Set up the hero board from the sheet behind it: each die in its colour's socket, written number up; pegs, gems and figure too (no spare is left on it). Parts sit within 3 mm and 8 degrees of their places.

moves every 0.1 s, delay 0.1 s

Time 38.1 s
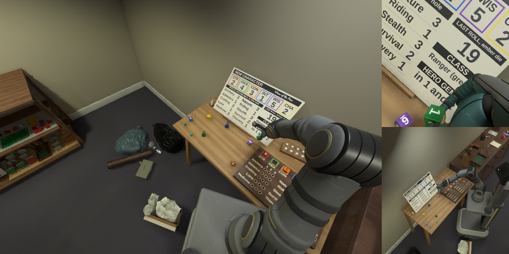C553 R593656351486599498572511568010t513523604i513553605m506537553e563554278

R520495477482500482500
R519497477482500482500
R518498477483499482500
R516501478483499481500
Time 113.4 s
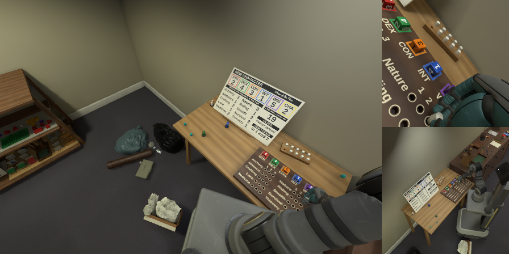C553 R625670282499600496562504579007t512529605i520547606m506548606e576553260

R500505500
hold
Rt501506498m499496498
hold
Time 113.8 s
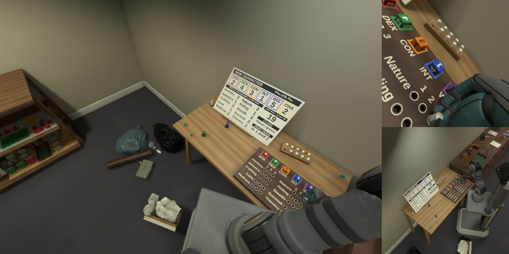C553 R625671282499600496562504579007t512529605i520547606m506548606e577554261

hold
R500502500t501503499i500498499m500499499
R500504500t500500501i500500501m501500500
R500505500t500499500i500501500m501501500
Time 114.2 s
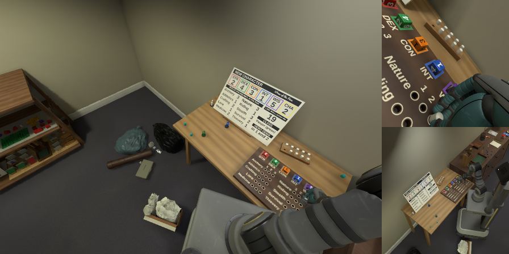C553 R625672282499600496562504579008t512528605i521548606m505548606e578554261

Rt500499500i500502500m500502500
Rt500498499i500502499m500503500
Rt500497500i500503500m500503500
Rt500495500i499507500m500507500
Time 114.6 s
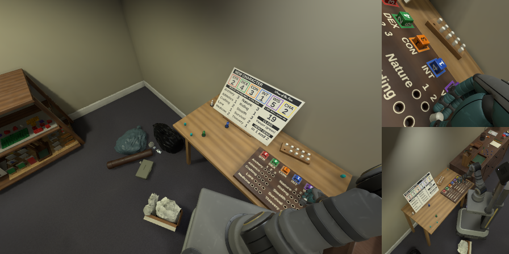C553 R625673282499600496562504579012t512526605i520550606m506551606e579554261

Rt500497500m500505500
Ri500504500
R501498501t501500500
R501489501
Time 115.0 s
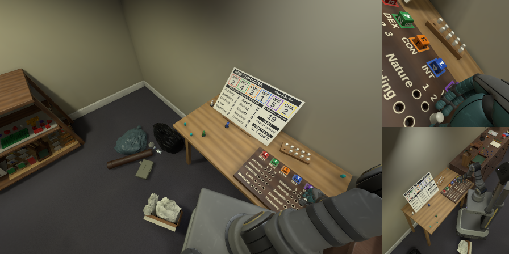C553 R625673282499600496562504579020t512523605i520556606m506556606e578554261

R501478502
R502467509500497500500
R504462520500494500500
R508469541500486500500
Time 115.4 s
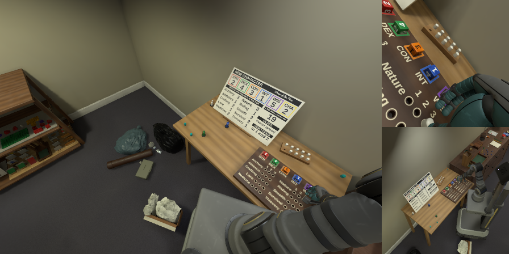C553 R626664284499600496560504580020t513523605i520556606m506556606e572550258

R511480561501480500500
R514492576501475500500
R515497584502473500500
R515500586502472500500
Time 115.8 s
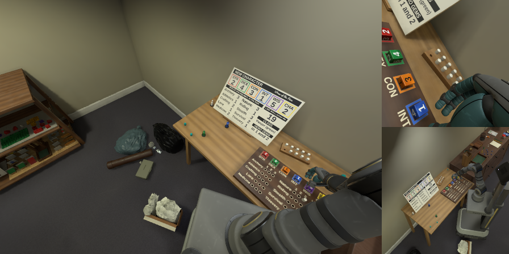C553 R630659306500600497538503592020t513523605i520556606m506556606e574553264

R515500586503472500500
R514502581502473500500
R513505574502475500500
R510514558502481500500
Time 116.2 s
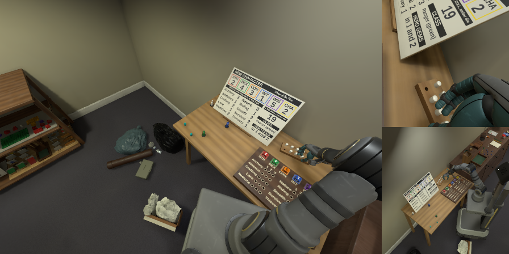C553 R634659329500600498512502599020t513523605i520556606m506556606e580560274

R507523540502486500500
R504526522
R502523510e513518505
R501515503
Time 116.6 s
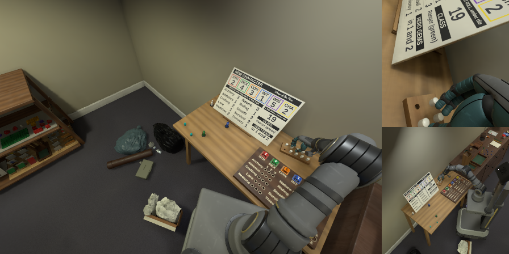C553 R636667343500600500496500600020t513523605i520556606m506556606e587573283

hold
R501502499500500500500
R500500500
hold
hold
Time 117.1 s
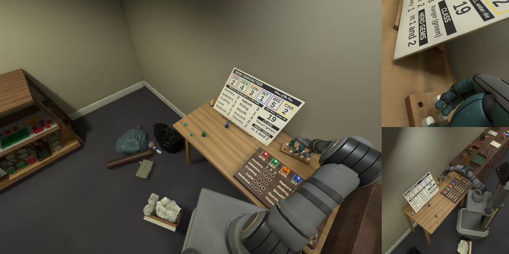C553 R636669343500600500496500600020t513523605i520556606m506556606e588575283

R500505500
R500511499
R500515499
R500514499
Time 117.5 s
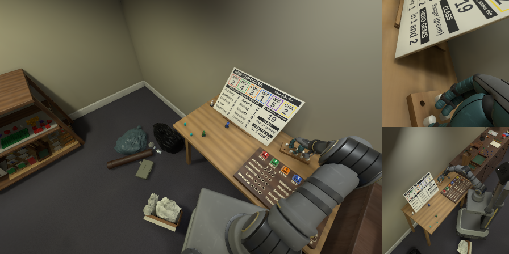C553 R636672343500600500496500600020t513523605i520556606m506556606e589576283

R500510500
hold
hold
hold
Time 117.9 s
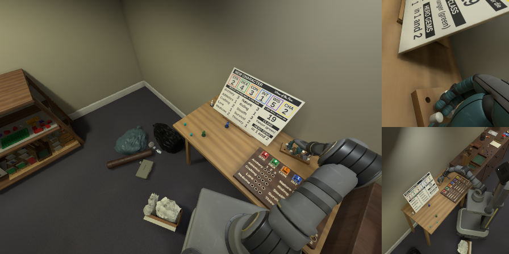C553 R636674343500600500496500600020t513523605i520556606m506556606e590577284

hold
Rt500506500i500493500m499494500
hold
Ri500492499m500494499
Rt500505500i500492499m500494499
Ri500493500m500494500
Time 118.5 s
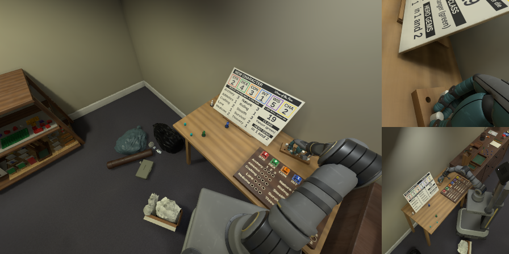C553 R636674343500600500496500600009t513528605i520548606m505550605e590577284

Rt500502499i499498499m500499499
Rt500507497i498498498m500499498
Rt501508497m500499498
R500497500t501507498
